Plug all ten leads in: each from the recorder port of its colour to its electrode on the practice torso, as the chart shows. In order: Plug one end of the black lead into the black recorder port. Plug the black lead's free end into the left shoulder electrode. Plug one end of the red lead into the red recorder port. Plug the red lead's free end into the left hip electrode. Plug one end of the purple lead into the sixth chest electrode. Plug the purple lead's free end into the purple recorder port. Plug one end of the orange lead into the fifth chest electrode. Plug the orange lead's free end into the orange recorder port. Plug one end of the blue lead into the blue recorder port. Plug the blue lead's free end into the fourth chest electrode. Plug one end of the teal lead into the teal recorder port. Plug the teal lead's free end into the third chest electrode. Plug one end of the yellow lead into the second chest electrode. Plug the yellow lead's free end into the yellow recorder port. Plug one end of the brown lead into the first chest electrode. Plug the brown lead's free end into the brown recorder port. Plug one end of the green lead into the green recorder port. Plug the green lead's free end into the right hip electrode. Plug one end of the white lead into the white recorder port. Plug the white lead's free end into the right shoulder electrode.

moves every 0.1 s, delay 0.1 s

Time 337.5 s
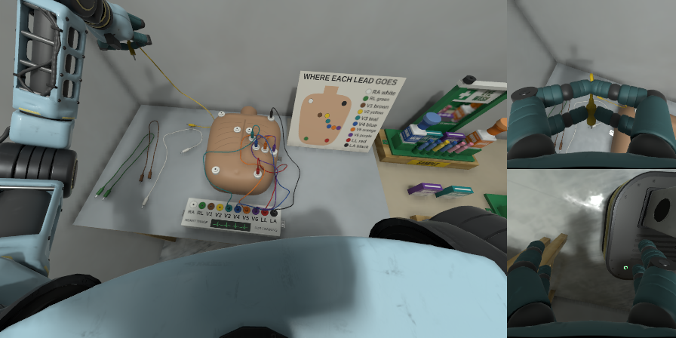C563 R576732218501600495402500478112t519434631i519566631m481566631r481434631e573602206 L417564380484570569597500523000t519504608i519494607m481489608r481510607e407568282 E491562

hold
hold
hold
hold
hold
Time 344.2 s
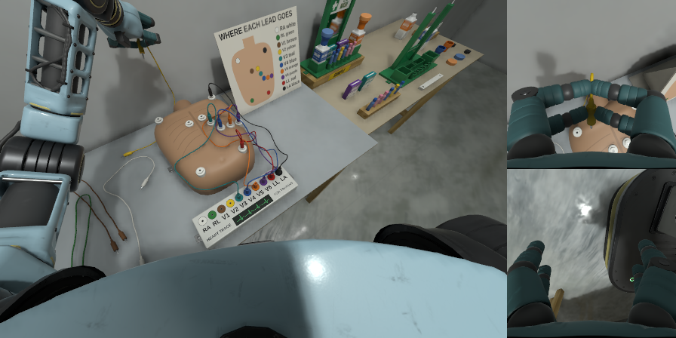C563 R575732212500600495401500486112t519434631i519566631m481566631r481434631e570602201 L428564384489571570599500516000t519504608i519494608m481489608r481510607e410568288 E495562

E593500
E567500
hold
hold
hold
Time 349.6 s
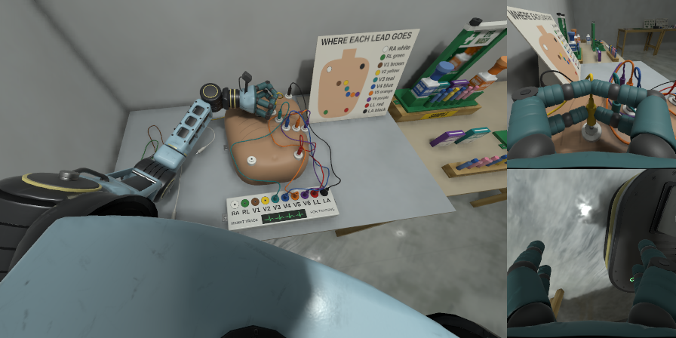C563 R560732183498600496404500528112t519434631i519566631m481566631r481434631e551602175 L523601366600508505505503400000t519504608i519494607m481489608r481510607e435603294 E520562

L497506500
L497508500
L498509500
L499508500
L499509500
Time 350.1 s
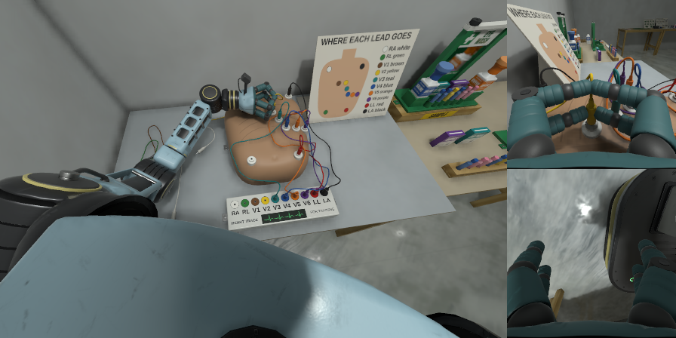C563 R560732183498600496404500528112t519434631i519566631m481566631r481434631e551602175 L522602366600508505505503400000t519504608i519494607m481489608r481510607e435604294 E520562

L499510500
L499510500
L500509501
hold
hold
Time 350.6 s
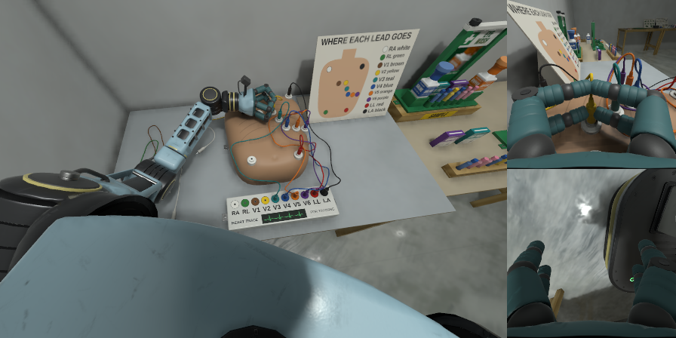C563 R560732183498600496404500528112t519434631i519566631m481566631r481434631e551602175 L522604366600507505505503400000t519504608i519494607m481489608r481510607e435604294 E520562

hold
hold
hold
L500503500t500493494i500512490m500513490r500488491
L500501500t500500497i500504495m500506495r500495496
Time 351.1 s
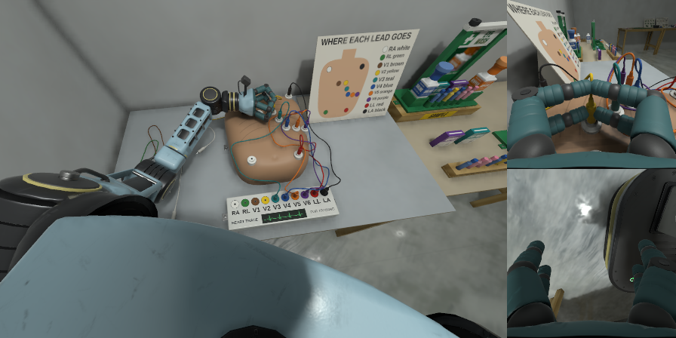C562 R560732183498600496404500528112t519434631i519566631m481566631r481434631e551602175 L522604366600508505505503400000t519504608i519494607m481490608r481510607e436604294 E520562

L500500500t500510500i500493500m500497500r500504500
Lt500513502i500488502m500493502r500508502
L496500500t500513502i500487502m500492501r500508502
L492498499t500507501i500491502m500493501
L486495499t500502500i500496501m500497500r500503501
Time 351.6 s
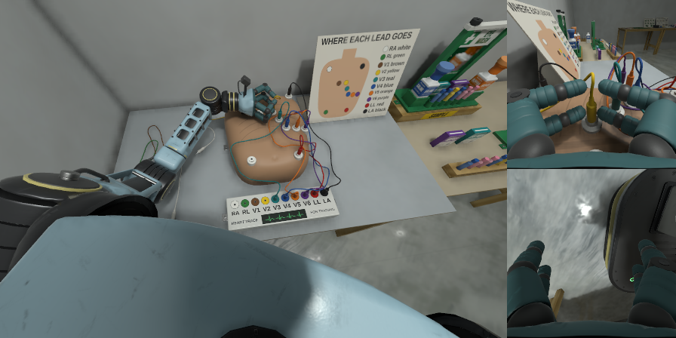C563 R560732183498600496404500528112t519434631i519566631m481566631r481434631e551602174 L521604365600508505505502400015t519516609i519485608m481484609r481516608e435604293 E520562

L481490499i500499500r500501500
L479478500500500501500m500501500
L478467502500500502500r500499500
L475463506500500505500
L471467509499500508500
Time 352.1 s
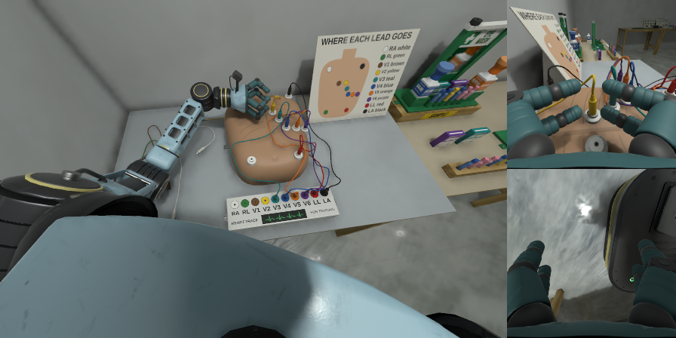C563 R560732183498600496404500528112t519434631i519566631m481566631r481434631e551602174 L515599366599509505505502400021t519518609i519481609m481482609r481519609e430603293 E520562

L468477512499500512500
L467487514499501513500e477476517
L471494513499501513500e482478515
L477497511499501511500
L485498507
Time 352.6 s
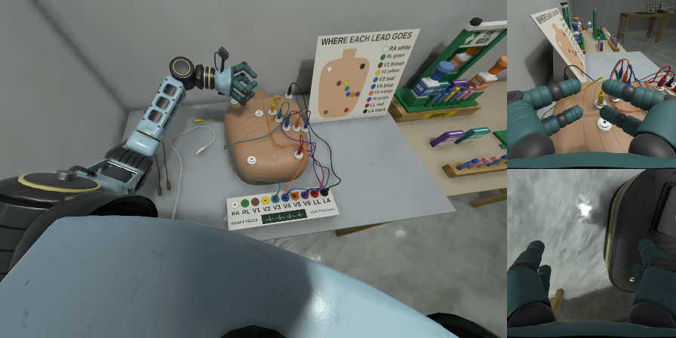C563 R560732183498600496404500528112t519434631i519566631m481566631r481434631e551602174 L503591370597522505504502400021t519518609i519481609m481482609r481518609e422595299 E520562

hold
hold
hold
hold
L499499500500500502500
L494499501500500505500
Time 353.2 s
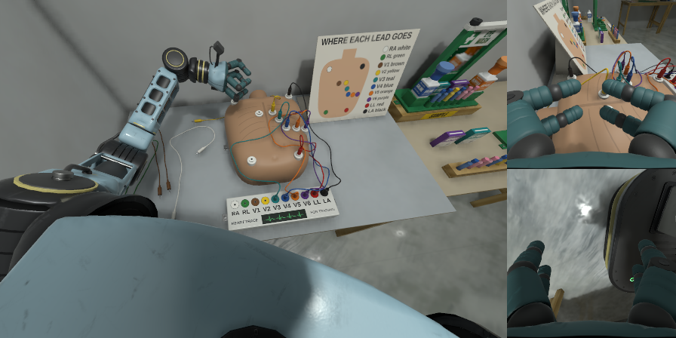C563 R560732183498600496404500528112t519434631i519566631m481566631r481434631e551602174 L499590372596528504504502400021t519518609i519481609m481482609r481518609e420592300 E520562

L480498504500498512500
L464497509499495520500
L450496514498493528500
L439497517497493533500
L434499518496494536500
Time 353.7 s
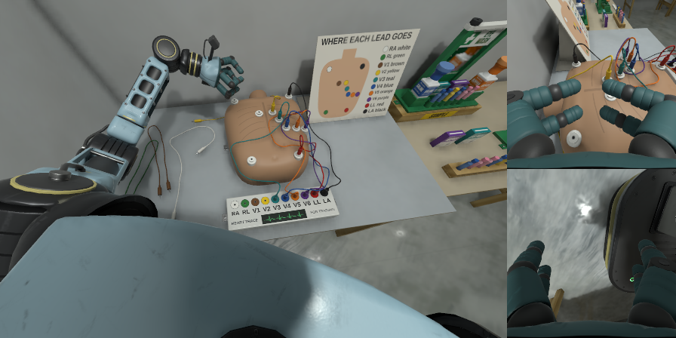C563 R560732183498600496404500528112t519434631i519566631m481566631r481434631e551602174 L491590375589544507507502400021t519518609i519481609m481482609r481518609e415587302 E520562

L431503517496496537500
L434513513495497537500
L437524509495498536500
L443537506495499535500
L450547504495499533500
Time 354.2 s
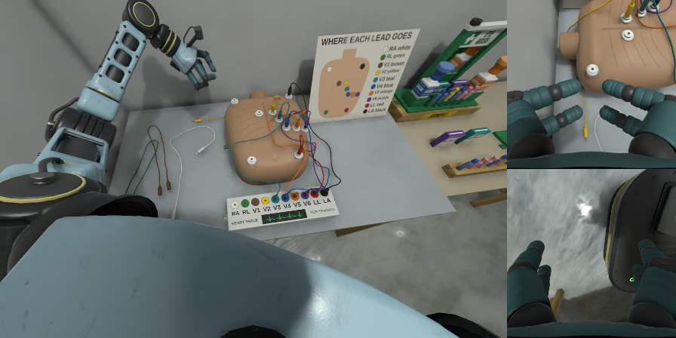C563 R560732183498600496404500528112t519434631i519566631m481566631r481434631e552602174 L465594381559580508512501401021t519518609i519481609m481482609r481518609e410573307 E520562

L459556504496500531500
L467562503496500530500
L477566502497500528500
L487566501497500525500
L494561500498500521500
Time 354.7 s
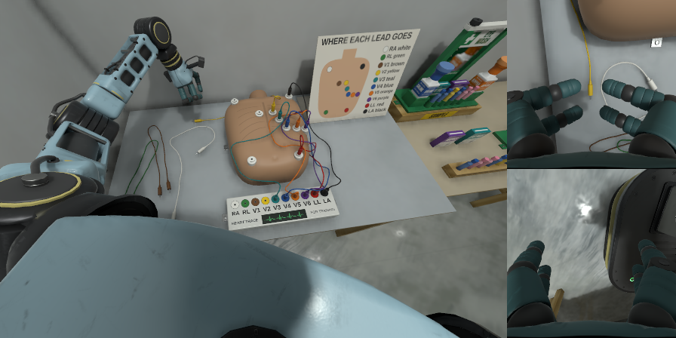C563 R560732183498600496404500528112t519434631i519566631m481566631r481434631e552602174 L448616383523597503513500401021t519518609i519481609m481482609r481518609e412572309 E520562

L499553500499500516500
L501540499499500511500
L502527499
L502515499
hold
